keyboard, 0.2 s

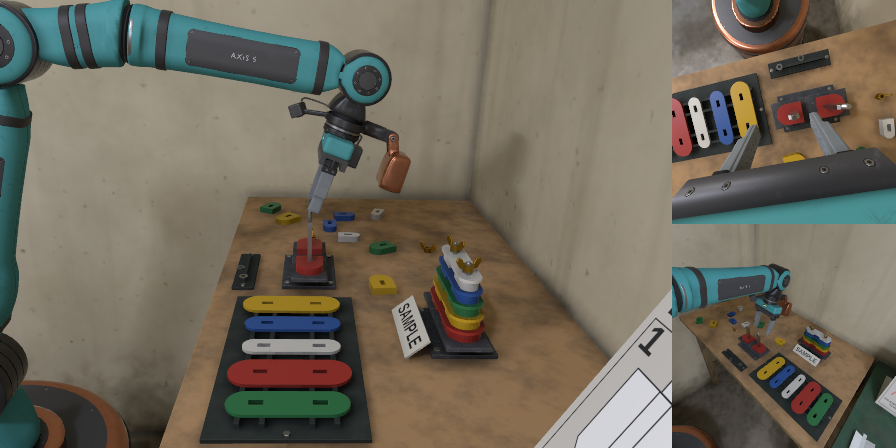R -27 297 985, -33 94 -1, -4 0 100, 70. Camera 465, 1 33 94, 100 -3 0

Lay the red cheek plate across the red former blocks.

> d4 r1 s41 x7
